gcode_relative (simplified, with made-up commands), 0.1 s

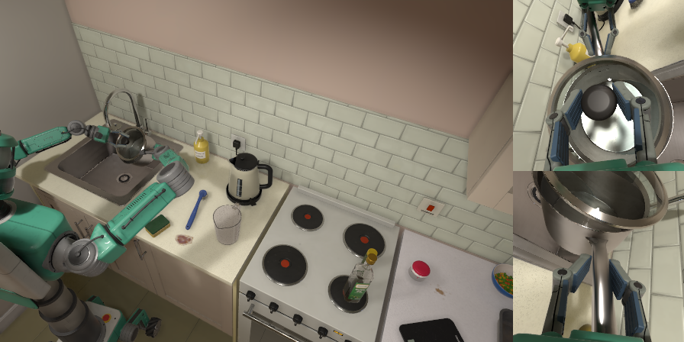R 713 -146 152, 59 63 -51, 70 -8 71, 21. L 691 -10 194, 31 -86 -40, -80 0 -60, 37. Base. Camera -373 -886 1265, 69 14 -71, 24 -97 5

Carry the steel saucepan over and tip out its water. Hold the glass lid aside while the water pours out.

T1 G91 G1 X-2.2 Y0.3 Z1.3 A-0.1 B-1.6 C0.5 S0.0
T2 G91 G1 X-3.4 Y1.5 Z0.0 A0.0 B-1.9 C-0.7 S0.6
